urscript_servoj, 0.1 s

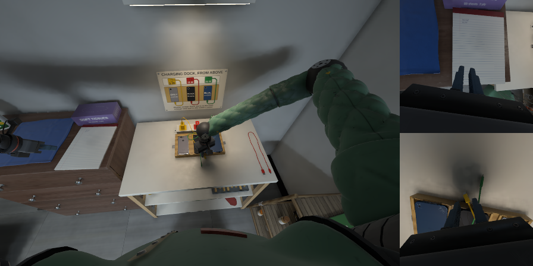R joints 86 30 -126 111 -106 57 -118, 598 -85 848, -5 -2 -100, -41 91 0, 28. L joints 39 102 -64 121 -100 36 11, 568 619 1068, 46 -13 -88, -26 -96 1, 13. Torso joints 856. Base. Head -6 50. Camera 138 -4 1611, 63 -7 -77, -10 -99 0
servoj([1.4984, 0.5256, -2.2063, 1.9299, -1.8581, 1.0014, -2.0679]) # right
rq_move(191) # right
servoj([0.6824, 1.7724, -1.1205, 2.1035, -1.7484, 0.6288, 0.1847]) # left
rq_move(226) # left
set_torso([0.856])
set_base([0.000, 0.000, 0.0000])
set_head([-0.1049, 0.8720])

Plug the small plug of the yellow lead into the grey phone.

servoj([1.4970, 0.5276, -2.2139, 1.9201, -1.8605, 0.9918, -2.0765]) # right
rq_move(190) # right
servoj([0.6824, 1.7707, -1.1197, 2.1013, -1.7464, 0.6306, 0.1830]) # left
set_base([0.000, 0.000, -0.0002])
